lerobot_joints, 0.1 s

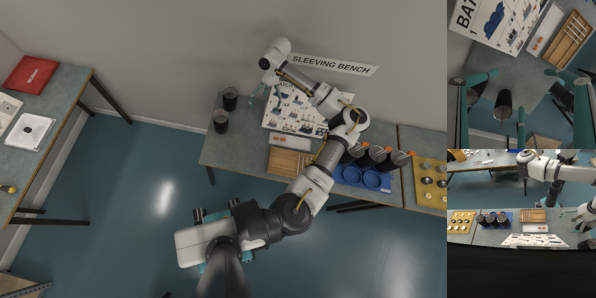R joints 86 58 -80 96 96 -100 -116, 558 -359 271, -14 6 -99, -89 42 16, 116, tips 0 -65 199, 56 32 199, -55 32 199. Torso joints 439. Base. Camera 36 -24 1158, 35 -8 -93, -24 -97 0
{"j1.pos": 85.8, "j2.pos": 57.6, "j3.pos": -80.3, "j4.pos": 95.6, "j5.pos": 95.7, "j6.pos": -100.4, "j7.pos": -115.9, "grip.pos": 66, "thumb_x.pos": 0.0, "thumb_y.pos": -64.8, "thumb_z.pos": 199.4, "index_x.pos": 55.6, "index_y.pos": 32.2, "index_z.pos": 199.4, "middle_x.pos": -55.4, "middle_y.pos": 32.0, "middle_z.pos": 199.4, "t1.pos": 439.0, "forward.pos": 0.0, "left.pos": 0.0, "turn_left.pos": 0.0}

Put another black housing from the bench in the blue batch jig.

{"j1.pos": 86.0, "j2.pos": 55.6, "j3.pos": -81.5, "j4.pos": 99.2, "j5.pos": 95.0, "j6.pos": -95.4, "j7.pos": -89.3, "grip.pos": 66, "thumb_x.pos": 0.0, "thumb_y.pos": -64.6, "thumb_z.pos": 199.0, "index_x.pos": 55.7, "index_y.pos": 32.0, "index_z.pos": 199.2, "middle_x.pos": -55.8, "middle_y.pos": 32.1, "middle_z.pos": 199.4, "t1.pos": 438.2, "forward.pos": 0.0, "left.pos": 0.1, "turn_left.pos": 0.0}
